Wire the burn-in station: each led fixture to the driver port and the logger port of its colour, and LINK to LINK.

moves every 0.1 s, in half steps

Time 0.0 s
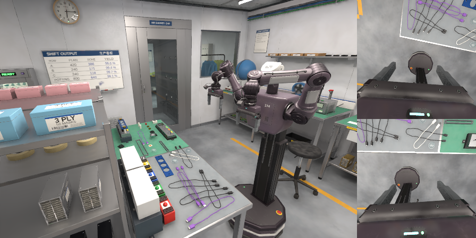C522 R570598551500600500447500585110e605533619 L598603466500600500447500585110e676532465

R502498501 L504500501
R502496501 L504496501
R504488499e498488495 L502486501e496490501
R504476499e497474497 L503476499e496476501
R504464501e497464497 L504466499e496466499
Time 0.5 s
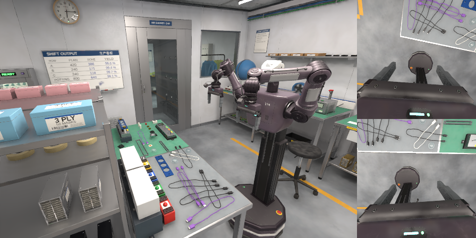C522 R570594551500600500447500585110e605530619 L597599465500600500447500585110e676529465

R504456501e498460495 L504456501e495462502
R502448501e503454491 L504448501e495458509
R502450501e503454491 L502450501e495458507
R504456501e498458495 L502456501e493460502
R504460499e495460496 L503460499e494462500
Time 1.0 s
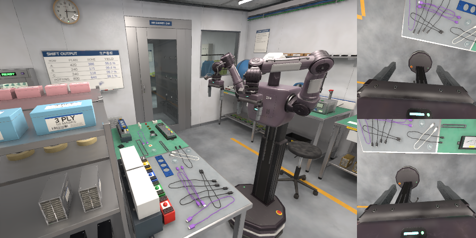C522 R570581551500600500447500585110e606519618 L598586466500600500447500585110e676517466

R503460499e498460495 L503460499e496462501
R502460501e498460495 L504462501e496462499
R504460501e497460497 L504460501e496462499
R504460501e497460497 L504458501e496460501
R504458499e498458495 L504458501e496460501
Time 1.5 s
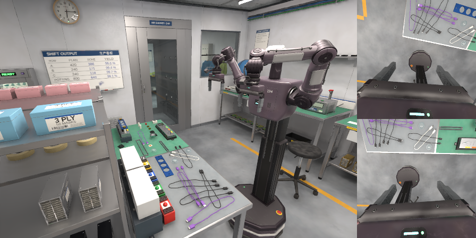C522 R570570551500600500447500585110e606507619 L598574466500600500447500585110e676506466

R504458501e498458495 L503460499e494460500
R502458501e498458495 L503458499e494460500
R503456499e498458495 L502456501e496460501
R504458499e496460494 L504460501e496460501
R504460501e495460496 L504462501e496462501
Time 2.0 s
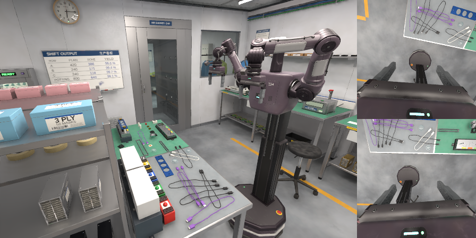C522 R570558551500600500447500585110e606496618 L597563466500600500447500585110e676495466

R504460501e497460497 L504460499e496462501
R502464501e495462496 L504464499e494464498
R502474501e490466499 L504472501e494466492
R504486499e492478499 L502484501e494480494
hold
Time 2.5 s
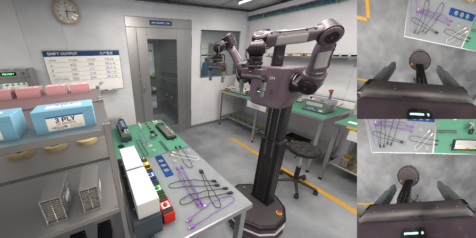C522 R570552551500600500447500585110e605486619 L597556466500600500447500585110e676485464

hold
R502496501
hold
hold
E506506
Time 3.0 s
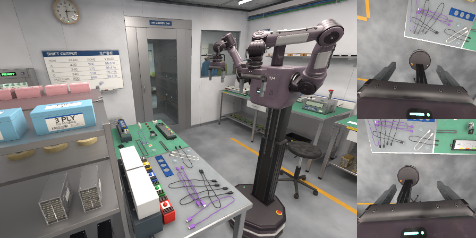C522 R570552551500600500447500585110e605487619 L597556466500600500447500585110e676485464

E524525
E545546
E554554
E543542
hold
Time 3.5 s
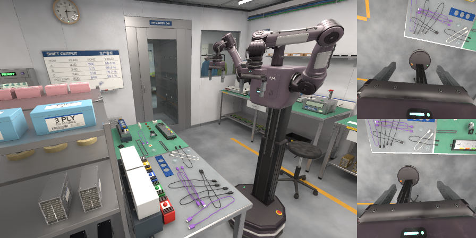C522 R570552551500600500447500585110e605487619 L597556466500600500447500585110e676485464

hold
hold
hold
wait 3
L503502502
L502508504500506500500
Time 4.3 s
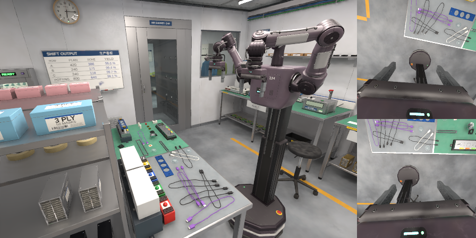C522 R570552551500600500447500585110e605487619 L597556466500600500447500585110e676485464

L499518509502512501500
L494530513504518500500e483520478
L491540518504524500500e478528467
L489546524505528503500e477534462
L490552531508534505500e479540455
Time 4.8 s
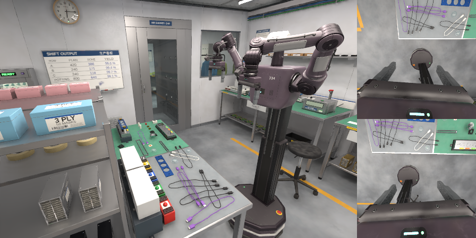C522 R570552551500600500447500585110e605487619 L594567471499600504467496594110e672491457

L489554536509538508500e478548453
L486554541509538513500e478556448
L485552545511540516500e479564447
L484548547513540520500e485570445
L484542544513538525500e489576446
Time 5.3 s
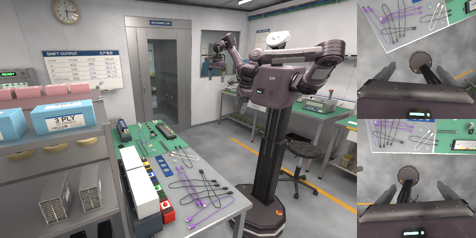C522 R570551551500600500447500585110e605487619 L589582483488598517507484598110e667507443

L481534540511536528500e495582449
L480524535510532533500e504584453
L480514528509526534500e511586457
L480506516505520537500e518586461
L482502505502514537500e524584466
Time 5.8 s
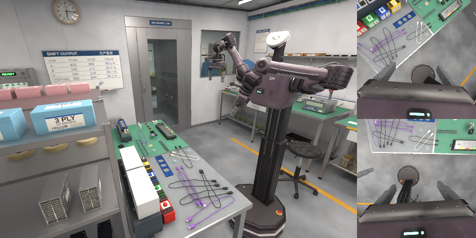C522 R570551551500600500447500585110e605487619 L583587490464589529537485592110e669530430

L483496494501510536500e530578472
L485494483499506535500e535570479
L488492474496500533500e536568485
Re497500493 L491490466491496530500e536560488
Re497500493 L495490463490496527500e536550492
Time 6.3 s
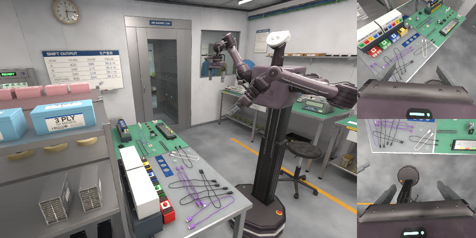C522 R570551551500600500447500585110e605487619 L579585483439575526541502591110e679549424

L499492461490494522500e537540495
L501492461488492519500e530532498
L504494467489494514500e524530499
L504496474491494511500e520526498
L504496479493494507500e515516498
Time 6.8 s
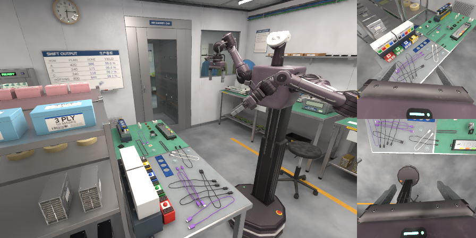C522 R570552551500600500447500585110e605487619 L579584473427567515534517592110e688558423

L503494488497498505500e509506501
L503498495498500503500e506502502
Le502506501
hold
hold
hold
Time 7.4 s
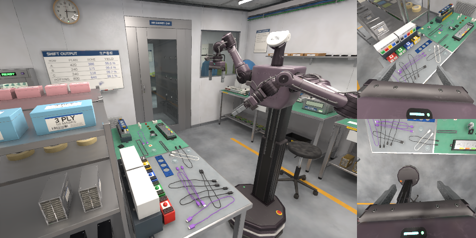C522 R570551551500600500447500585110e605487619 L579584472426565514534519592110e690560423

hold
hold
L504496505
hold
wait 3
L498498506
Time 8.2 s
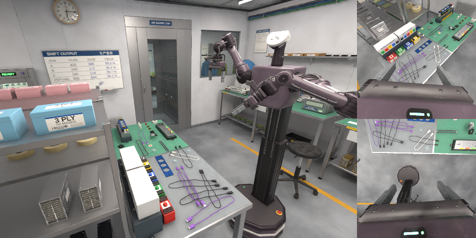C522 R570551551500600500447500585110e605487619 L579583472426565514534519592110e690560423

L491494513500502504500
L484492521501504510500e488518504
L479490529501504513500e481530507
L473484535502504515500e475536510
L468478539504504519500e475542513
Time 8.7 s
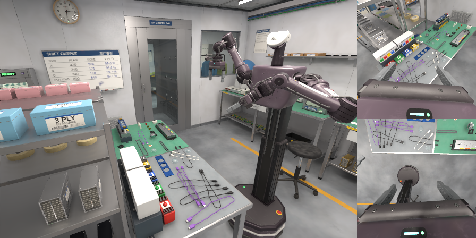C522 R570551551500600500447500585110e605487619 L573580479420557518535521591110e685565425

L467476541506502520500e475552517
L465472540508500524500e475558524
L464468534510496525500e476568530
L467468522513490525500e481578538
L471470508517484522500e486580544
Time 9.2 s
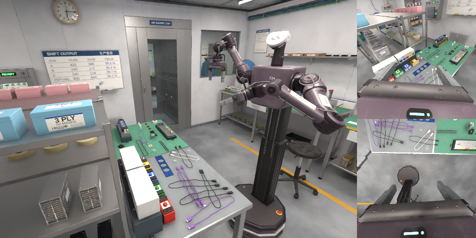C522 R570551551500600500447500585110e605487619 L563573487408536518526518595110e679582432

L475476491518480521500e493580552
L481484474519474515500e497584560
L490498453521466508500e503584570
L498518437524462503500e513582577
L509540423527460496500e521576582
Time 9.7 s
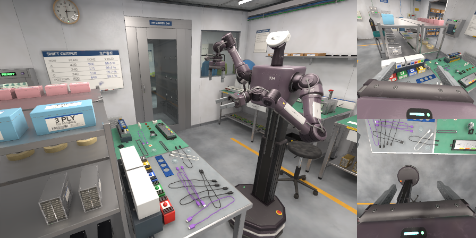C522 R570552551500600500447500585110e605487619 L559574475404527496495499600110e679605450

L523564412526458488500e525568587
L536586409526456481500e531560589
L552604415529458473500e533550590
L567618417531460470500e535538586
L581626421529460469500e538530581
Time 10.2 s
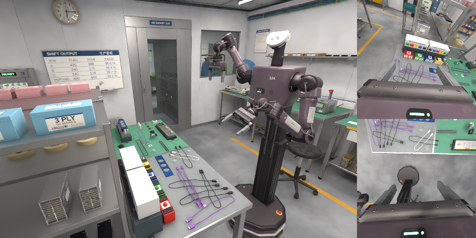C522 R570551551500600500447500585110e605487619 L572602451420553470454479586110e689621475

L592628433530462467500e538522579
L601626450530466467500e535514572
L602618466528470468500e532508561
L598606480525474471500
L589590490523478475500
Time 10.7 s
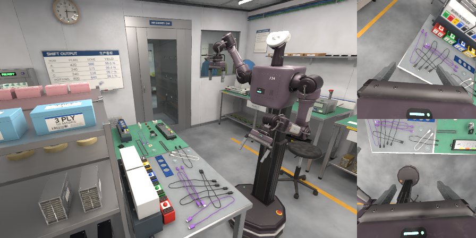C522 R570551551500600500447500585110e605487619 L599635440450581470425477562110e699625497

L578572497518484479500
L563554502515488484500
L544536505510492488500
L524518503504496493500
hold
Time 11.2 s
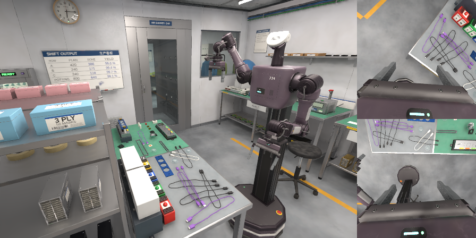C522 R570551551500600500447500585110e605487619 L612647441462589475418480554110e703624504

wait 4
L503498499
hold
hold
hold
R502500501
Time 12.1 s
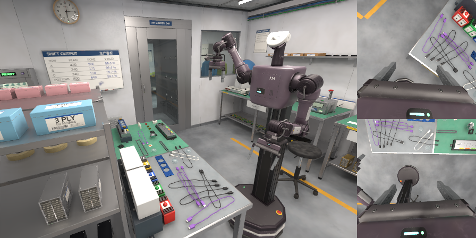C522 R570551551500600500447500585110e605487619 L612646440462589475418480554110e703624504

R497504505499496502500
R488512511496492502500
R479520518493488503500
R471528524492482505500
R464538527490478508500
